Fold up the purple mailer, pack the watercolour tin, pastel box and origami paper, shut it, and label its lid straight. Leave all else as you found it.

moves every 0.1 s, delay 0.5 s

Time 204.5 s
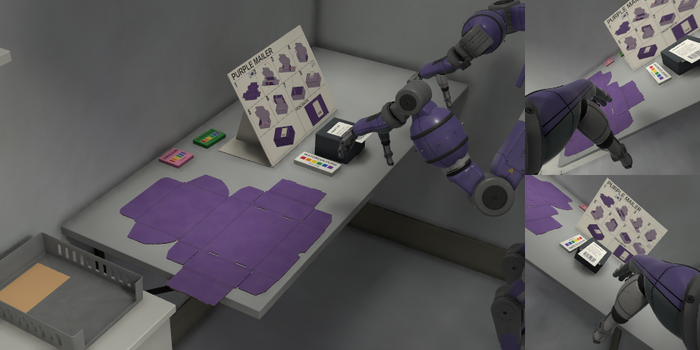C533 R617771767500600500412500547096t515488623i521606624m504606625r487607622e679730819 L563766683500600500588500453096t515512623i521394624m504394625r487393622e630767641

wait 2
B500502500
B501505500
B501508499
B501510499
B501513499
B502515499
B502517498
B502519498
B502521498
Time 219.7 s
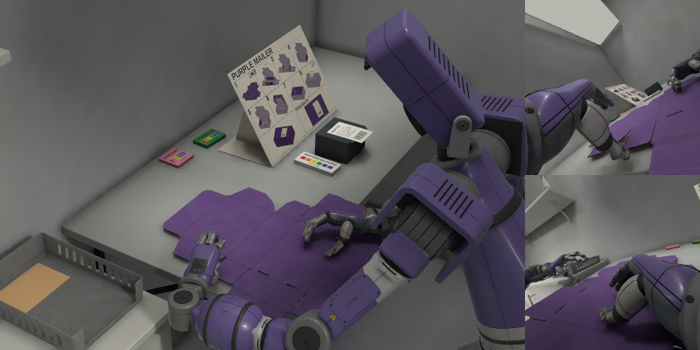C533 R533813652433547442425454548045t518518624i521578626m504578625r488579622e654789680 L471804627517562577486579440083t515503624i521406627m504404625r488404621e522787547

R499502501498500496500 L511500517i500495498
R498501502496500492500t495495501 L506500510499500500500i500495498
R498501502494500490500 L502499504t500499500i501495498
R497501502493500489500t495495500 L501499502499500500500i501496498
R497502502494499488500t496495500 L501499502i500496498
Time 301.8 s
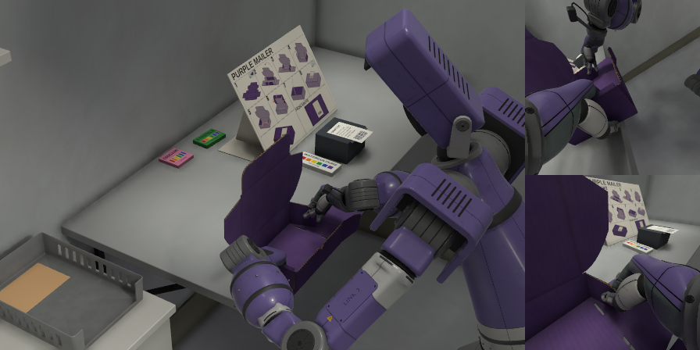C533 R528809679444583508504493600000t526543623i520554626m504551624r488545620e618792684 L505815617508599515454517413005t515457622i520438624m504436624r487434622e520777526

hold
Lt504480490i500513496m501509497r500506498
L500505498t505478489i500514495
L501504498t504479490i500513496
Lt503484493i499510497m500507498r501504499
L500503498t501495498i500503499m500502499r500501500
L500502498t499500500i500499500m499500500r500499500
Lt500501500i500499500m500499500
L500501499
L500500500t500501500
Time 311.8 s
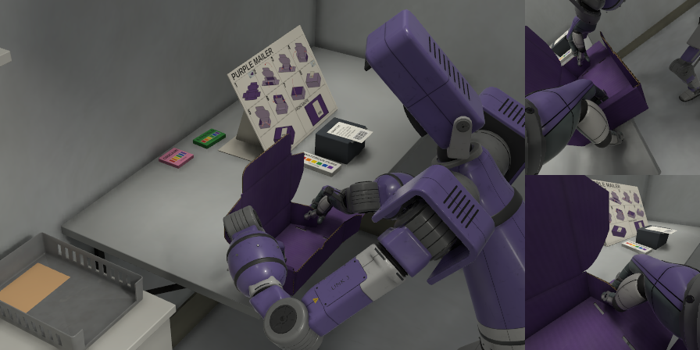C533 R529809679444582509504492600000t526544622i520554626m504551624r488545620e618792684 L501813622495600492446490416040t515478624i521420625m504427625r487427622e511774539

Li500504500
L500500501502500500500t500503500i499501499m500498500r500498500
L499499502507501500500i499501499m500497500
L499498502510502500500t500505500i499497500m500494500r500495500
L499497503511502500500m500494500
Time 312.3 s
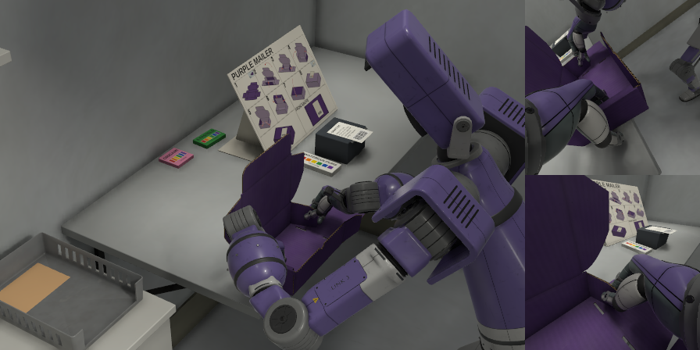C533 R529809679444582509504492600000t526544622i520554626m504551624r488545620e618792684 L501813622495600492446491416041t515479624i521421626m504426626r487427621e511774539

L499496503512502502500t500504500i500495500m500494499r500496500
L499495504513502504500i501498500m500498500
L499494503514502507500t500502500i501500500m500501500r500498500
L499495503515502509500
L498495503516502510500i500502500
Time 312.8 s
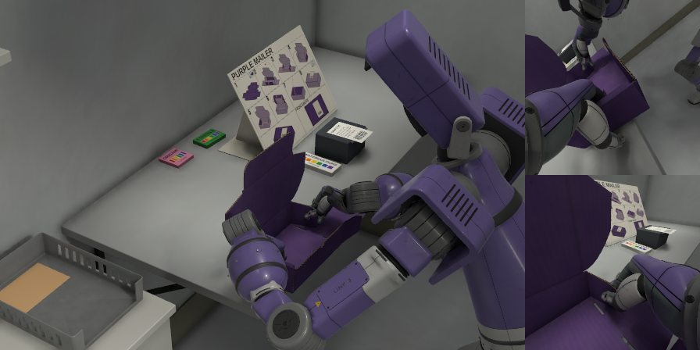C533 R529809679444582509504492600000t526544622i519554626m504551624r488545620e619792684 L501811624495600507444503417049t515484624i520420625m504419626r487421621e513775536

L498495502516502509500r500501500
L497496501516503509500t500499500i500501500m500501500r500504500
L497498500516504509500t501494500i500503500m500502500r500505500
L497499499513504508500t501489499i499507499m500503499r500504500
L498501499508502507500t501484498i499509499m500504499
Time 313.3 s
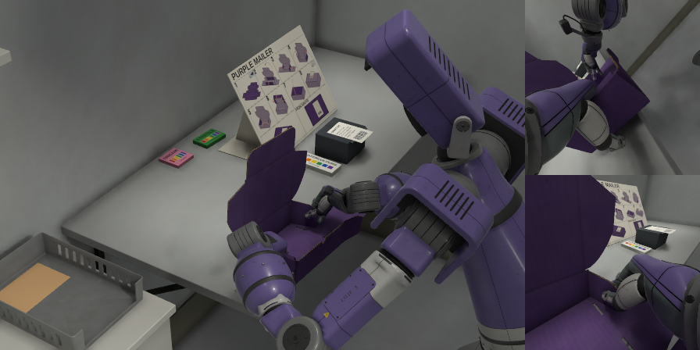C533 R529809679444582510505492600000t526545622i519555626m504551624r488545620e619792684 L500808626482593533440516422052t515486624i521419625m504419626r487419621e519777527

L499502499503499506500t500490498i500507499
L500502499500497504500t500492499i500506500
L500503498498497504500t500493499m500501500
L500503498497497504500t501489498i500509499m500506500r500502500
L501503499496497504500t501489497i500510498m500507499r500507500
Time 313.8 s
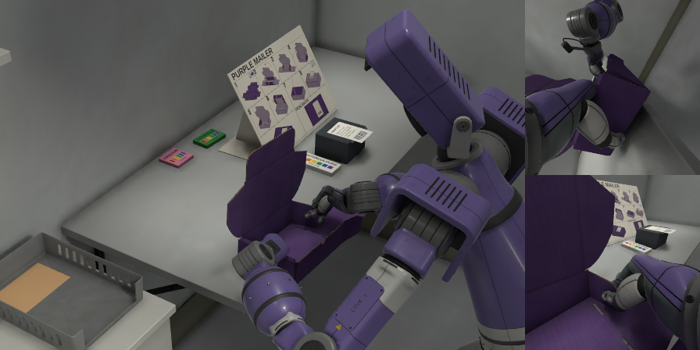C533 R529809679444582510505492600000t526545622i519555626m504551624r488545620e619792684 L499806626472580553433523429037t516475623i521424625m504423625r487424622e525779520

L501503499496497504500i500509498m500507499r500508500
L501503499496497503500t501490498i500506499m500505500r500507500
L501503499497496503500m500504500r500505500
L500502499497496503500t500492498i500504500m500503500
L500502499497497503500t500491497i499506499m500503499r500504500
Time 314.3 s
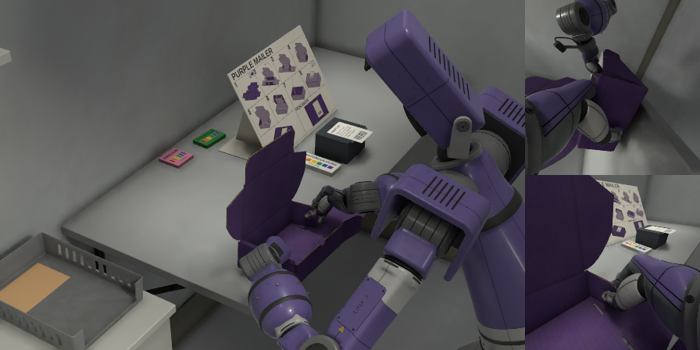C533 R529809679444582510505491600000t526545622i519555626m504551624r488545620e619792684 L499807625464580548436516425024t516468623i521432624m504428624r487426622e526778518

L500502500497498502500i499506499m500503500
L500502500497498502500t501493498i500506499m500503500r500503500
L500502500r500502500
Lt501493499i500504499m500502500r500502500
Li500505499m500502500r500502500
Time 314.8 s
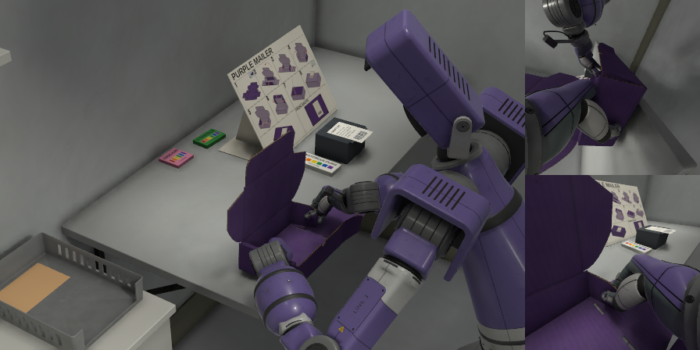C533 R529809679444583510504491600000t526545622i519555626m504551624r488545620e619792684 L498808624457581540440508420011t516462621i521438624m504435624r487436622e526778518

Lt501493498m500503500r500503500
Lt501492497i500506498r500503499
Lt501491497i499507498m500503499r501503499
Lt501496499i499504499m500501500
Lr500502499
Lt501495499m500501500
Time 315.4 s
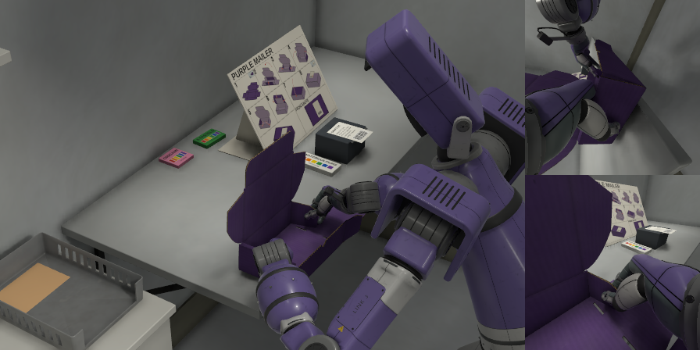C533 R529809679444583510504491600000t526544622i519555626m504551624r488545620e619792684 L498809623455581538441505420006t516460622i521440624m504439624r487439622e526778518

Li500504499
L499501501t501494498m500502499
L499506501
L499511501
L500512501t501493498i500505499
L500511501m500502500
L500511501t501491497
L500512501t502489496i500506498m500502499
L499513501t503488496m500502499
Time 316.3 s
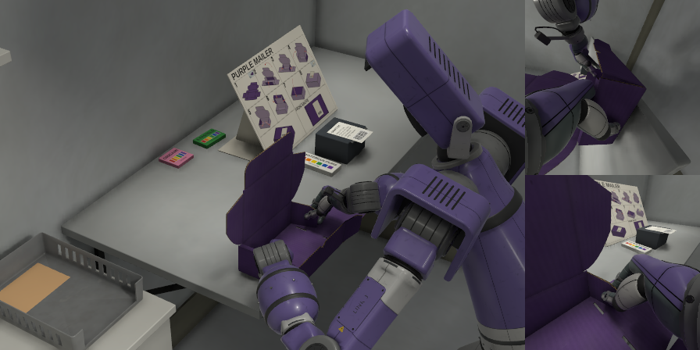C533 R529809679444582510504491600000t526544622i519554626m504551624r488545620e619792684 L498811623455581538441505419006t516461623i521441625m504440624r487440621e526778518

L499513501t503488496i500506498
hold
hold
hold
L500513500501501503500t503489496i500505498
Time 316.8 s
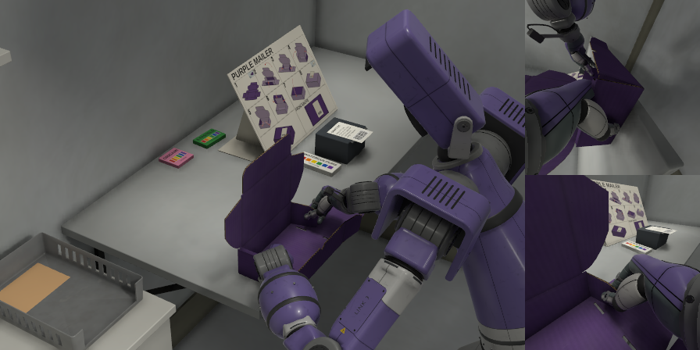C533 R529809679444582509504491600000t526544622i520554626m504551624r488545620e618792684 L498813623455581538441506419005t514461623i521442624m504441624r487441621e527779518

L500513500503501505500t503490497
L500514500503501506500t503491497i500504499m500501500
L500515499503501506500t502491497
L501516499504501507500i499503499
L501517499505502508500t502492498
L501518499505502510500
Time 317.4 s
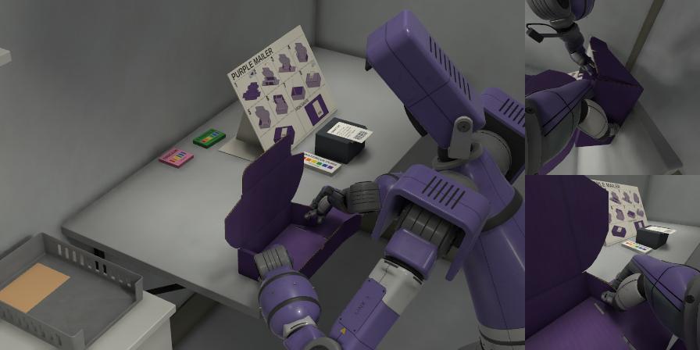C533 R529809679444582509504491600000t526544622i520554626m504551624r488545620e618792684 L498813623453579539442506419006t514462623i521442624m504441624r487441621e528779518

L501518499505502510500
L501519498505502509500
L501520499505502508500
hold
R498501501500500500500 L498501501500500500500
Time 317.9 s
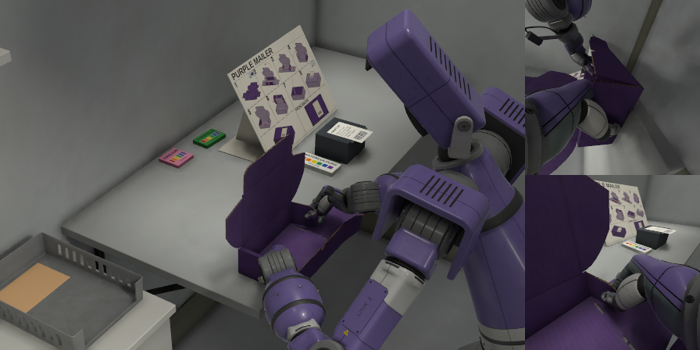C533 R529809679444582509504491600000t526544622i520554626m504551624r488545620e618792684 L498812624450576541442505419006t515463623i520442624m504441624r487441621e529780516

hold
Li500504499m500502500
Lt501491497
Lt500491497
Li500505499
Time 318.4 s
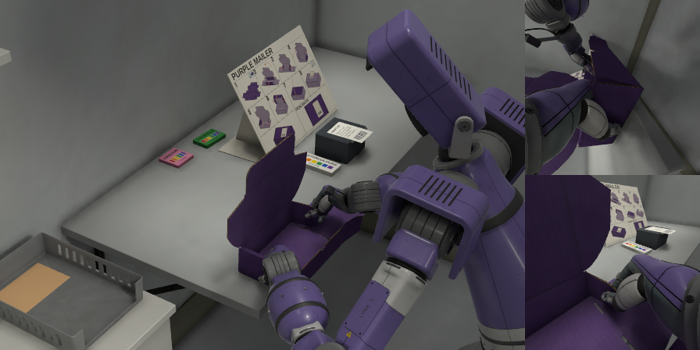C533 R530809679444582510504491600000t525544622i519554626m504552624r488546620e619792684 L499812623450578538444504417006t514462623i520442624m504441624r487441621e529780516

R499504500 L500505500
R499505500 L500509500
R499506500 L500512499
R499507501 L499515499t501490497
R499508501 L499517499
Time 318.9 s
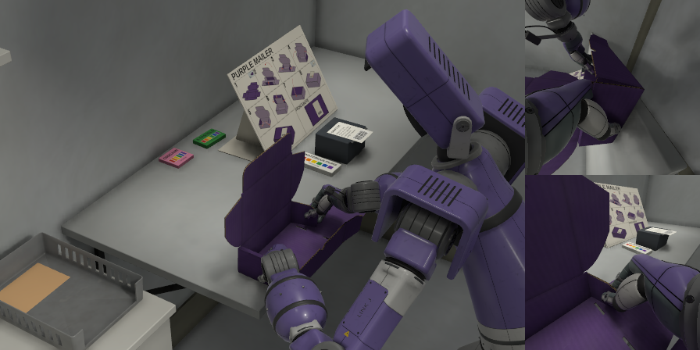C533 R529808679444582510504491599000t525544622i519554626m504551624r488545620e619792684 L498812624448576540443505418006t515462624i521442625m504441625r487440621e530780516

R499508501 L499518499
L499518499
hold
hold
hold
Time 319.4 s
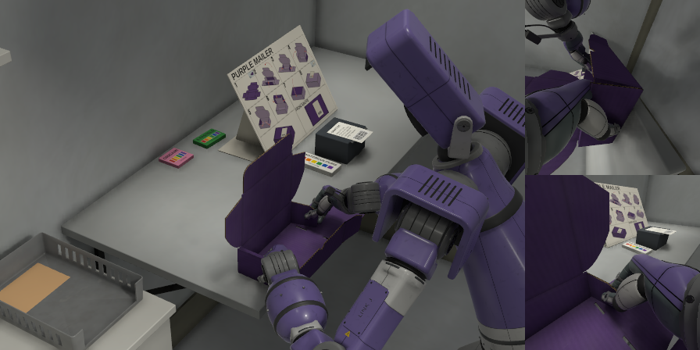C533 R529809679443582510504491599000t525544622i519554626m504551624r488545620e619792684 L498813624449576540444506417006t514463624i521443625m504442625r487441621e530780517

hold
hold
Rt497530483r500499500
hold
hold
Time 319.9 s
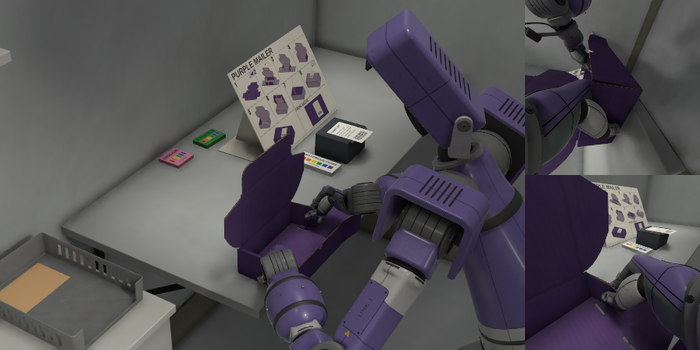C533 R529809679443581510504491599000t525544622i519554626m504551624r488545620e619792684 L498813624449577539444506417006t513463624i521443625m504442625r487441621e530781517

hold
hold
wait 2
L500513499t503487496i500506498m501503499
L500510499t503486495r500501500
L499509499t501495498i500502499m500501499
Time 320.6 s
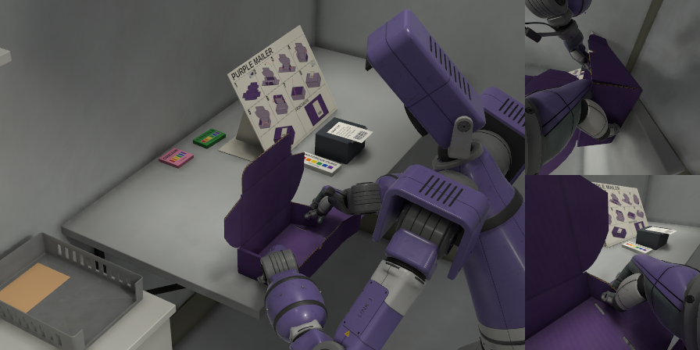C533 R529809679443581510504491599000t525544622i519554626m504551624r488545620e619792684 L498813624449577539444505417006t513463624i521443625m504442625r487441621e530781517

Lt500501500i500499500m499499500r500499500
Lt500502500i500498500m499498500r500498500
Lt500502500i500498500m500498500r500497500
Lt500502500i500497500m500497500r500497500
Lt500506500i500494500m500494500r500494500
Lt501508500i500493500m500493500r500494500
Li500494501
Lt501504501
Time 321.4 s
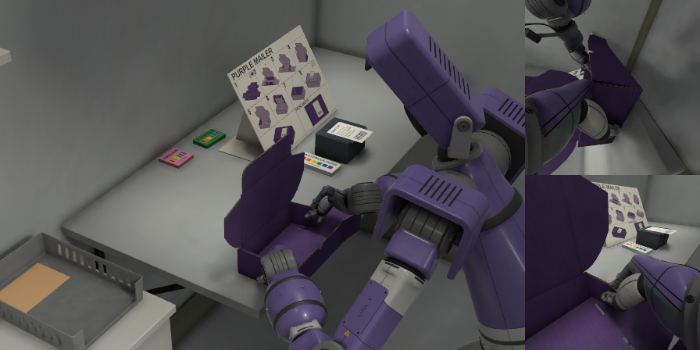C533 R529809679443582510504491599000t525544622i519554626m504551624r488545620e619792684 L498813624449577539444505417009t513465624i521441625m503440625r487439621e530781517

L499509498t501503501i500497501m500498501r500498500
L499505498t501503501i500498500m500498501r500498500
L499502498t501502500
L499498499t500503500i500497500m500497500r500497500
L500495499i500497500
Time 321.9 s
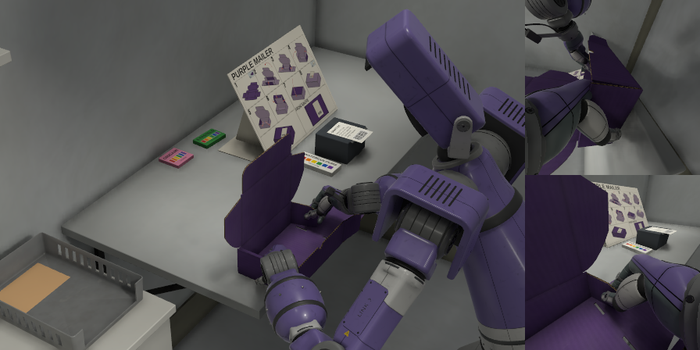C533 R529809679443582510504491599000t525544622i519554626m504551624r488545620e619792684 L498813624449577540444506418026t514473624i521433626m504432625r487432621e530781517

L500496499502501502500t500502500
L499498500
L499500501
hold
L499499501500500499500
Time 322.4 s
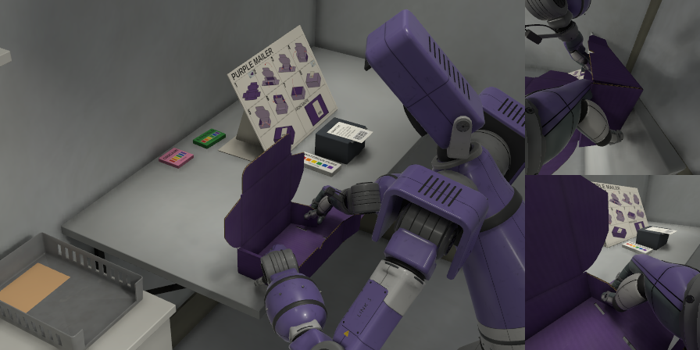C533 R529809679443582510504491599000t525544622i519554626m504551624r488545620e619793684 L498812624449576540443505418033t515477625i521430626m504429626r487429621e530780516

L497489502496500494500
L496477503492500488500
L496470504490500484500
L496469504490500484500i500501500
R499506499 L497471505490500486500
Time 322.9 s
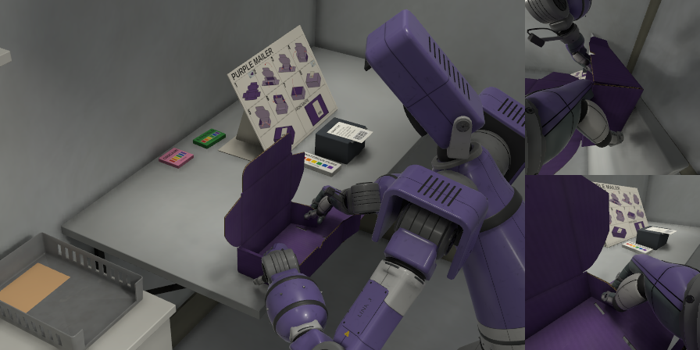C533 R529809679443582510504491599000t525544622i519554626m504551624r488545620e619792684 L498811623448575541443505418035t515478625i521428626m504428625r487428621e530780516

L499473507492500488500t500497500i500503500m500503500r500502500
Rt497529484i500477489m501494497 L503481510495500492500t501494499i500504499m500502499r500503500
L506490511498500496500t500497500i500503500m500502500r500501500
L508499513499500498500t500496499i500503499r500504500
L508504515499500498500t501488497i500507498m501504499r500506500
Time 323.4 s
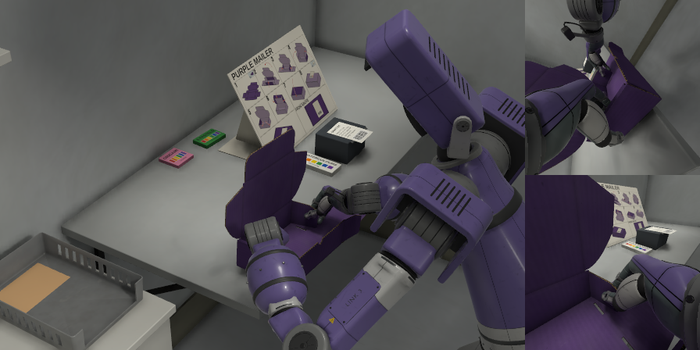C533 R529809679443582510504491599000t525544622i519555626m504551624r488545620e619793684 L497797625468591527444505417035t515478625i521429626m504428625r487428621e517774526

L509510518499499497500t500501500i500504500m500504500r500504500
L510516520499498495500m500505500r500504500
L511520519500498494500i500501501m500504501r500504500
L511522518500498494500t501494499i500504500m500505500r500504500
L511527517499498494500t503492499i500505500m500505500r500504500
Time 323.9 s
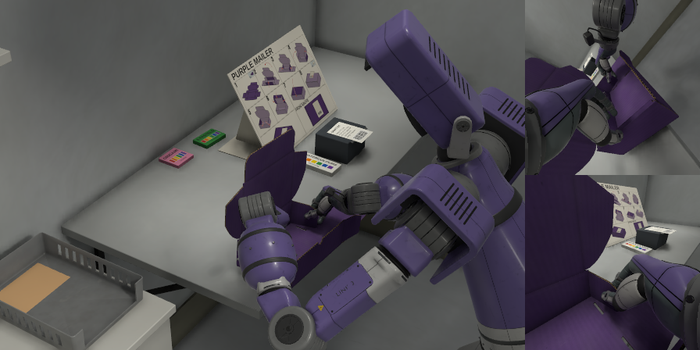C533 R529809679443582510505491599000t526545622i520555626m505550624r488544620e619793684 L501793631477595522445505417025t515474624i521436624m504433625r487434621e513774535

Ri499475488m500496498r500499500 L510531517499499493500t506485500i500501500m500501500r500504500
L509536517500500491500t509469498i500505497m500502498
L508542517502501490500t511458497i500508497m500503498
R498502502500500500500t494528484r500502501 L497501500500501500500t514458499i500505498m500502499r500499500
Lt516464501i500493501m500493501r500491501
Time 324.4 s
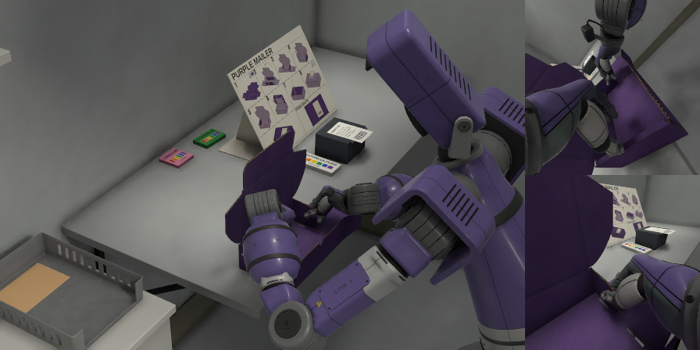C533 R529809679443581511505490599000t527545622i520556626m505549623r488544620e619792683 L506797638481596518450506414044t507499623i521440625m504439625r487439621e513778543

Lt513484501i500479503m500484502r500483501
Rm500497499r500499499 Lt503509501i500477503m500481502r501486500
Li500484501m500487500r501490499
L499500500r500493499
hold
